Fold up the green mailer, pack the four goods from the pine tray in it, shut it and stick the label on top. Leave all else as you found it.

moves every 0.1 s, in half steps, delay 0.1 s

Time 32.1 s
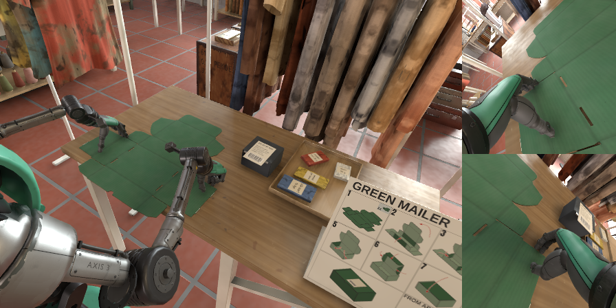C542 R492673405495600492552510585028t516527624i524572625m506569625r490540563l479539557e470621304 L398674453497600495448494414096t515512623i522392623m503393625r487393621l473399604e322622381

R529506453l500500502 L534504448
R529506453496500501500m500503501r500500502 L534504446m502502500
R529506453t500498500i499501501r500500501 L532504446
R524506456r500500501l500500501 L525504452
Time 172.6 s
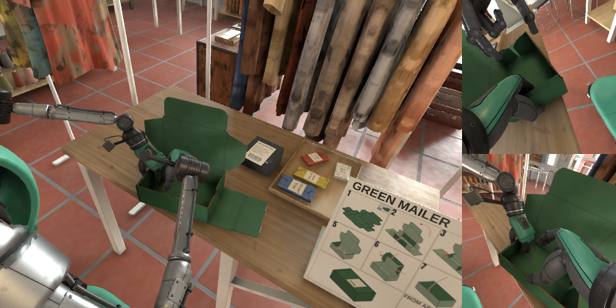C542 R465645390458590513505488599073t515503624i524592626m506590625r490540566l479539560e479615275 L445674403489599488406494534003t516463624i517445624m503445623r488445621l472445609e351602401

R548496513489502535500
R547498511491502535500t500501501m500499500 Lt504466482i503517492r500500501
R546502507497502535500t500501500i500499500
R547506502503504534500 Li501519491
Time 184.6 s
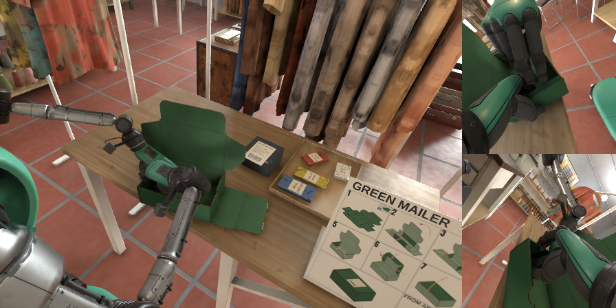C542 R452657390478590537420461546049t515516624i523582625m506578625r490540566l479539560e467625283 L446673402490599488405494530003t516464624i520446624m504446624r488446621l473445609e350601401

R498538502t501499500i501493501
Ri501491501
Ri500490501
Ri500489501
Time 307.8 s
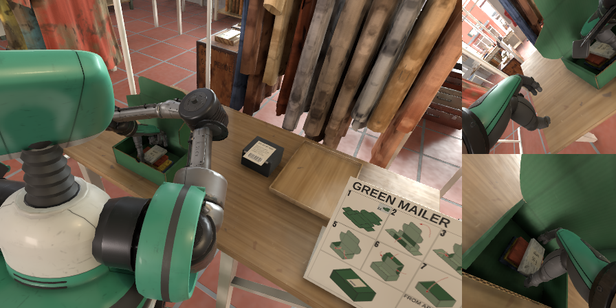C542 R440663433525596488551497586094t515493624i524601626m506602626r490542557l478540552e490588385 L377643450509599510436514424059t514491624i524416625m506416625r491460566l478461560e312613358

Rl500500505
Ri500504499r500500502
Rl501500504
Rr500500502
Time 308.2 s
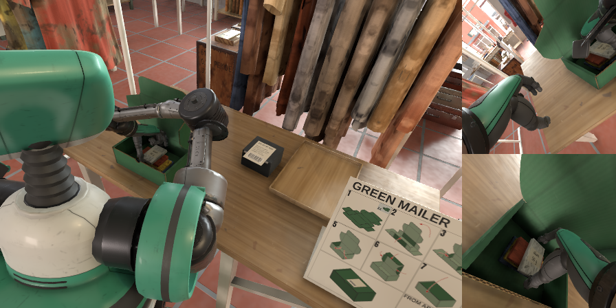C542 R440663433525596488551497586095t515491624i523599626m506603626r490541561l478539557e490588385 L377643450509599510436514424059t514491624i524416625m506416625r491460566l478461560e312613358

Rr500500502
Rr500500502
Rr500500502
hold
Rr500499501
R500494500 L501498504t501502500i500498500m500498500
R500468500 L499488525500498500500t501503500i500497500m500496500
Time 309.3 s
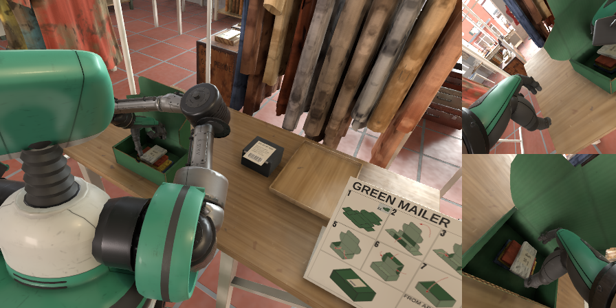C542 R439653433524597491550495587088t515496624i523599626m506600625r490540566l479539560e491583383 L377639459509599510438514423065t515493624i524413625m506413625r491460566l478461560e316614365

R481482477534476505500t500514500i500489500m500487500 L499474553502494502500
R481490477536474507500t500507500i500488500m500488500 L499484533
R481490477536476507500t500505500i500494500m500495500
R479492476536476505500i500495500m500496500
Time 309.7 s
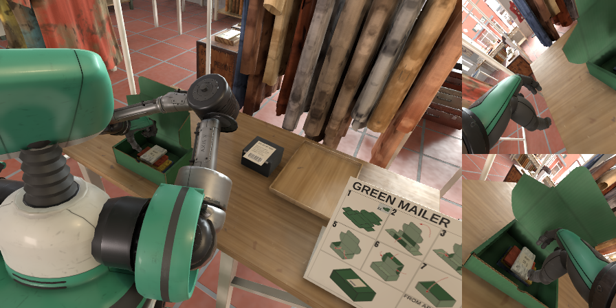C542 R435648430519596519535475590057t515512624i523584625m506583625r490540566l479539560e496577380 L377635469508599511441513420065t515493624i524413625m506413625r491460566l478461560e323614374

R479490476536476505500t500504500i500499500m500499500e496484493
R481492477536476507500t500501500i500498500m500498500e494484493
R481492479536476507500t500503500i500498500m500498500e500504502
R481494479536476507500t500499500i500499500m500499500e504520509
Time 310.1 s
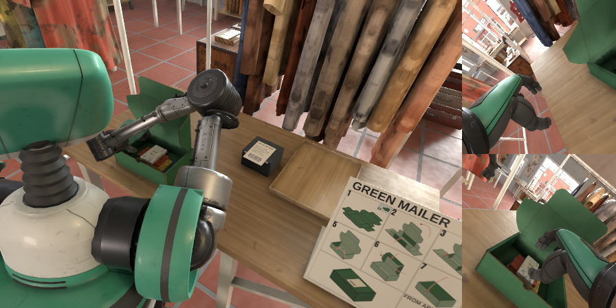C542 R431646426508588547521452585050t515515624i523580625m506580625r490540566l479539560e496573379 L377634469508599511441514421065t515493624i524413625m506413625r491460566l478461560e323614373

R483494479536476507500e502528512
R481494479538476505500e508536517
R484496481534478505500e510544518
R489496488521486504500e504528511
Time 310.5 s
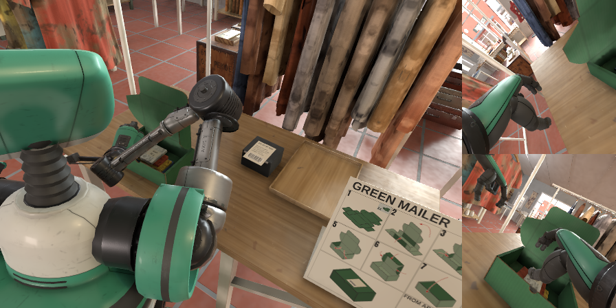C542 R426644422493572570509431572050t515514624i523579625m506579625r490540566l479539560e497579381 L377634470508599511441514421065t515493624i524413625m506413625r491460566l478461560e322614373

R497500496e503512504
hold
hold
R502500500500500500500
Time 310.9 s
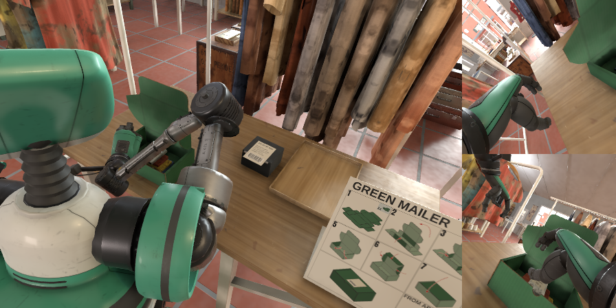C542 R424643420487565575506425565050t515514624i523579625m506579625r490540566l479539560e497583383 L377634470508599511441514420065t515493624i524413625m506413625r491460566l478461560e322614373

hold
R500502500 L500500500
R500502500 L500500500
Re494494499 L500502500e501488496
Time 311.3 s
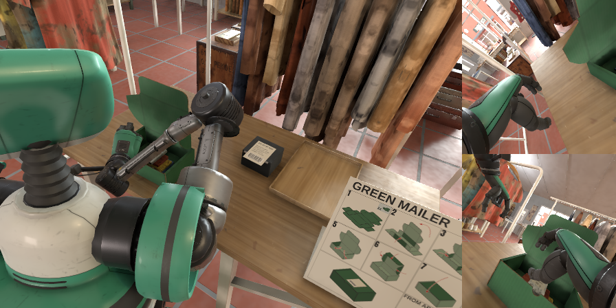C542 R425643420487564575506425565050t515514624i523579625m506579625r490540566l479539560e497583383 L377635470508599511441514420065t515493624i524413625m506413625r491460566l478461560e322614373

R500500500e489486496 Le503480493
Re487484495 Le502476491
Re487488497 Le503478493
R502502500e487484495 Le502474491
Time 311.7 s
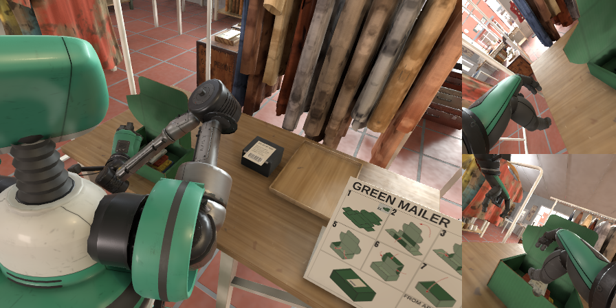C542 R424643420487564575506425565050t515514624i523579625m506579625r490540566l479539560e496581382 L377634469508599511441514421065t515493624i524413625m506413625r491460566l478461560e323611372

Re484482493 Le504470491
Re482480493 Le506468491
Re482482493 Le507466493
Re482484493 L500502500e507468493
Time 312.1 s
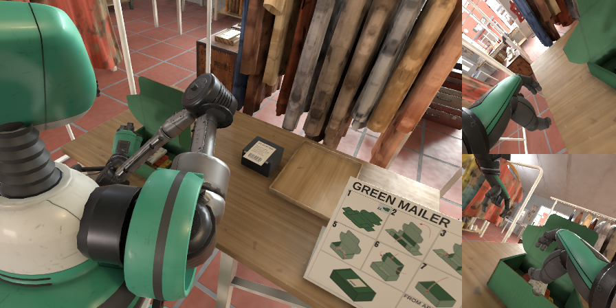C542 R425643421487564575506425565050t515514624i523579625m506579625r490540566l479539560e492576381 L377635470508599511441514421065t515493624i524413625m506413625r491460566l478461560e324604370

Re484484493 Le507470493
Re484484493 Le507470493
Re486484493 L500500500e507470494
Re488486492 Le507472494
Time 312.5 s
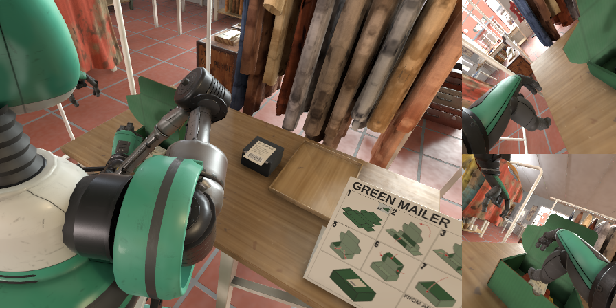C542 R425643421487564576506425565050t515514624i523579625m506579625r490540566l479539560e489573379 L377635470508599511441514420065t515493624i524413625m506413625r491460566l478461560e325597369

R500498498e491488494 L500498498e507478494
Re491490496 Le505482497
Re493492497 L500498500e504486497
R500498500 Le502490500
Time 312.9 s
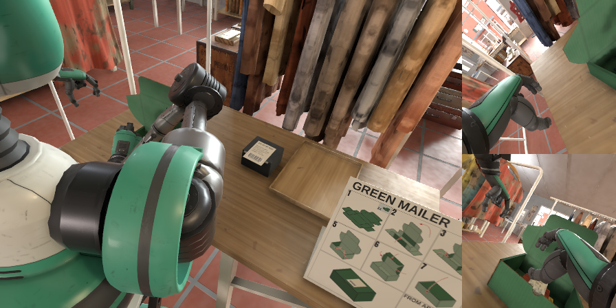C542 R424643420487564575506425565050t515514624i523579625m506579625r490540566l479539560e486570378 L377634470508599511441514420065t515493624i524413625m506413625r491460566l478461560e327592368

R500496500
hold
hold
hold
hold
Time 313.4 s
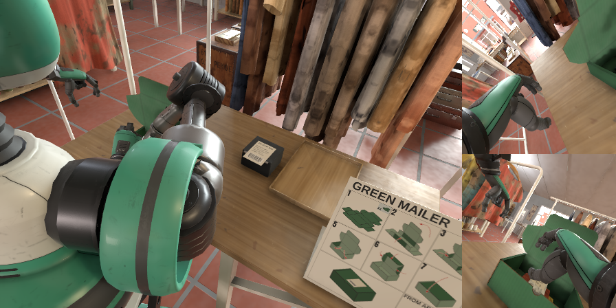C542 R424643420487565575506425566050t515514624i523579625m506579625r490540566l479539560e486570377 L377635470508599511441514420065t515493624i524413625m506413625r491460566l478461560e327591368

hold
B500502497
B499509487
B498518473
B497528459
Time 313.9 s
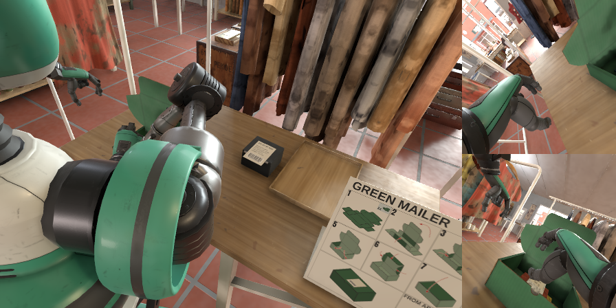C542 R426643421489565576508425565050t515514624i523579625m506579625r490540566l479539560e486569376 L380634471508599511439514422065t515493624i524413625m506413625r491460566l478461560e327591369

R494500499 B497536448
B497542439
B497546434
B497547432
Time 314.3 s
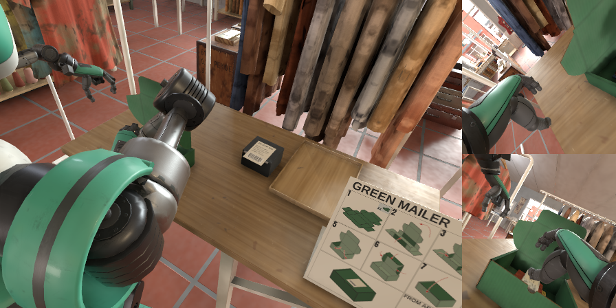C542 R428643421502565576519425563050t515514624i523579625m506579625r490540566l479539560e481570368 L391634478510599510427514433065t515493624i524413625m506413625r491460566l478461560e323591385

B498545435
B498540441
B497534450
B498525463
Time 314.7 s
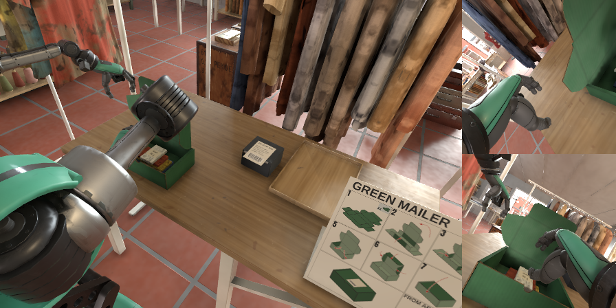C542 R432643421517565574530425559050t515514624i523579625m506579625r490540566l479539560e474570359 L406635485512599507416514448065t515493624i524413625m506413625r491460566l478461560e322591407

B499515478
B499506491
hold
hold
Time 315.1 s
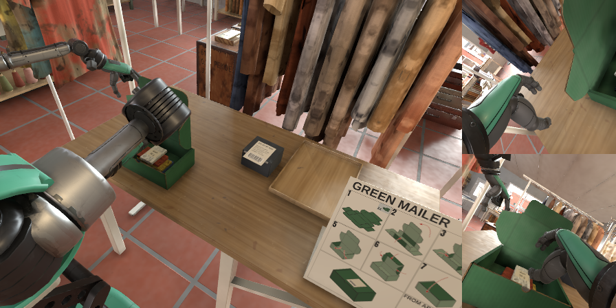C542 R433643421521565573534425557050t515514624i523579625m506579625r490540566l479539560e471570356 L411635486512599507413514453065t515493624i524413625m506413625r491460566l478461560e323591415

hold
hold
hold
hold
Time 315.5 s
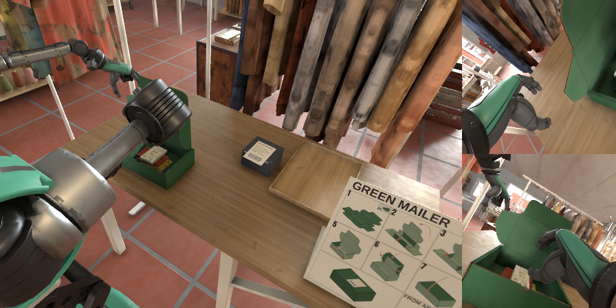C542 R433643421521565573534425557050t515514624i523579625m506579625r490540566l479539560e471570356 L411634486512599507413514453065t515493624i524413625m506413625r491460566l478461560e323591415

hold
Re509508496
Re532534485
R500500500e555560470
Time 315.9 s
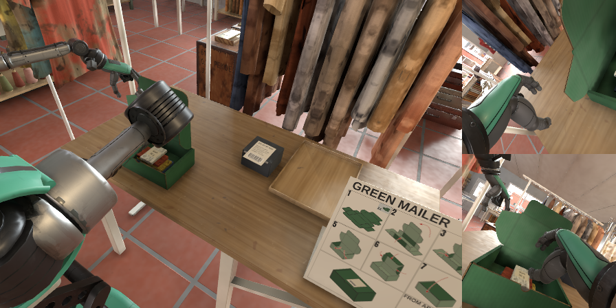C542 R433643421521565573534425557050t515514624i523579625m506579625r490540566l479539560e471570356 L411634486512599507413514453065t515493624i524413625m506413625r491460566l478461560e323591415

R502502498e557574462
Re550578457
Re542578455
R500500500e533580452
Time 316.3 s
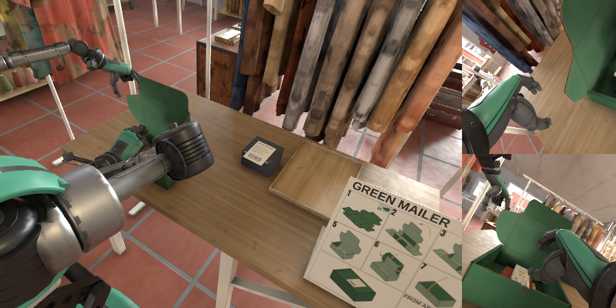C542 R433643421521565573534425557050t515514624i523579625m506579625r490540566l479539560e483585348 L411634486512599507413514453065t515493624i524413625m506413625r491460566l478461560e323591415

R498502500e524580448
Re515580446
Re509578445
Re500578443
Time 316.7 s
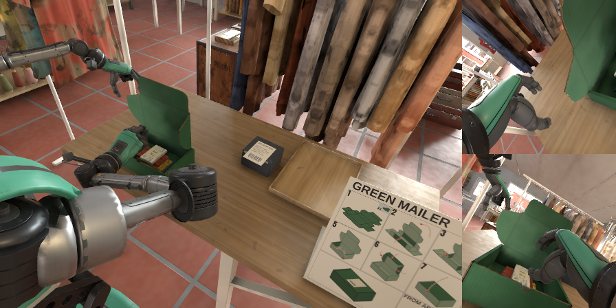C542 R433643421521565573534425557050t515514624i523579625m506579625r490540566l479539560e488602337 L411634486512599507413514453065t515493624i524413625m506413625r491460566l478461560e323591415

R500500498500498500500e492574442
Re484570442
Re476570442
R498500498e466568444
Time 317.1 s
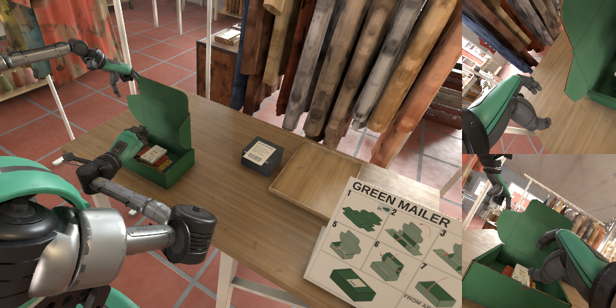C542 R433643421520565573533425557050t515514624i523579625m506579625r490540566l479539560e487619325 L411634486512599507413514453065t515493624i524413625m506413625r491460566l478461560e323591415

Re460564443
Re452560445
R498500500e446556446
Re441550449
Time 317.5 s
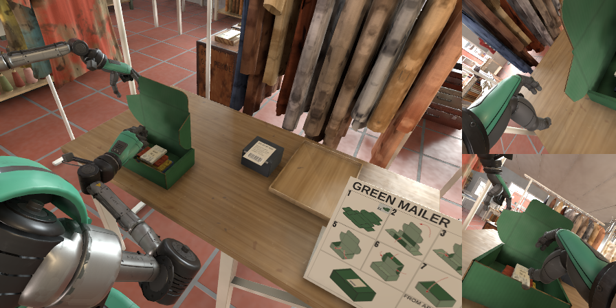C542 R433643421521565573534425557050t515514624i523579625m506579625r490540566l479539560e478633312 L411634486512599507413514453065t515493624i524413625m506413625r491460566l478461560e323591415

R500500498e458532466
Re483512487
hold
hold
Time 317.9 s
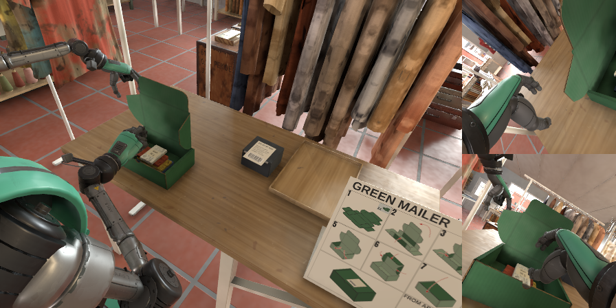C542 R433643421521565573534425557050t515514624i523579625m506579625r490540566l479539560e470640305 L411634486512599507413514453065t515493624i524413625m506413625r491460566l478461560e323591415

hold
R504468507 L498500502490496490500
R509444514 L499502504479492480500
R509474516 L499504506477490476500
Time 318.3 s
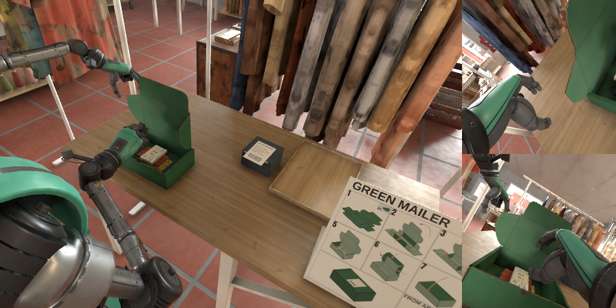C542 R434638422521564574534425556050t515514624i523579625m506579625r490540566l479539560e470640306 L411634486517599502415516450065t515493624i524413625m506413625r491460566l478461560e323591415

R510522518 L499504506477490476500
R515550523 L499504504475490477500
R518558529e500496508 L499506504475490477500
R524550536e502494518 L499504504477490476500
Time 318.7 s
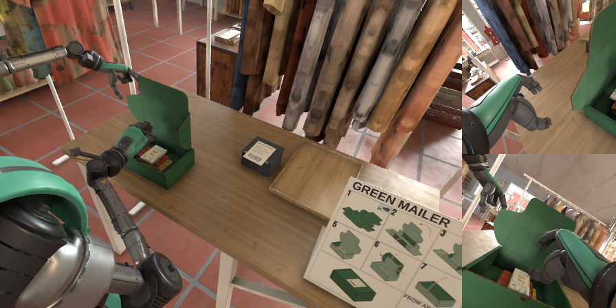C542 R437644427521565573534425557050t515514624i523579625m506579625r490540566l479539560e470639308 L412635487535593486422521441065t515493624i524413625m506413625r491460566l478461560e324595414

R527538541 L499504504477490476500
R521532534 L499506504477490476500
R515528523 L499506504476490474500
R509532514 L498506502474492475500
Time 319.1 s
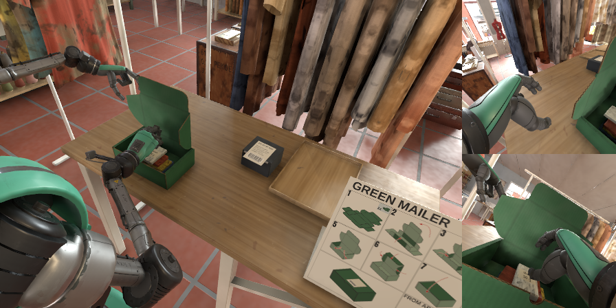C542 R442652435521565574534425557050t515514624i523579625m506579625r490540566l479539560e469638312 L412636487553581474431523431065t515493624i524413625m506413625r491460566l478461560e325599413

R506530509t500497500i500503500m500503500 L500506502475492477500
R503516505t500491500i500509500m500509500 L501506504477490476500
R505508503t499480500i500514500m500514500 L501508504477490476500
R505504503500500498500t499470499i500514500m500517500 L501508504475490477500
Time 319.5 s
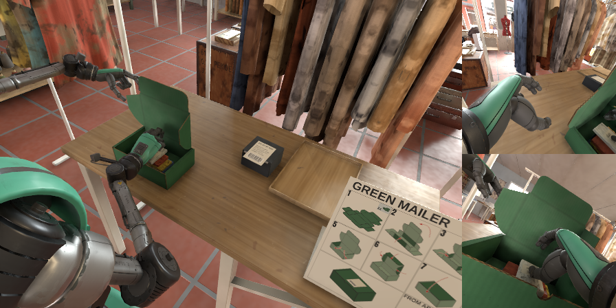C542 R443656437520564574534425556052t516518624i523585625m506585625r490540566l479539560e468638313 L412637487569564465440522423065t515493624i524413625m506413625r491460566l478461560e328604412

R505506503t499468498i500511500m500513500 L501508504475490477500
R505510503t498465495i500507500 L501510504477490476500
R505512503t498466493 L501508504477490476500
R503516504t498466491 L503508504475490477500e511514496
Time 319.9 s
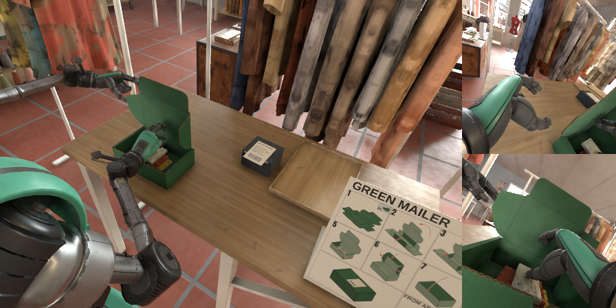C542 R443653438521563574533424556076t517509627i524600625m506600625r490540566l479539560e468638314 L413638488581543461450517415065t515493624i524413625m506413625r491460566l478461560e331608411

R502516502t498466490 L503508505475492477500e515512495
R504516501t498466489 L503510504477492476500e516522491
R504516501t498466489 L503510504477490476500e516530487
R504516499t498467489 L504508501477490478500e517528484
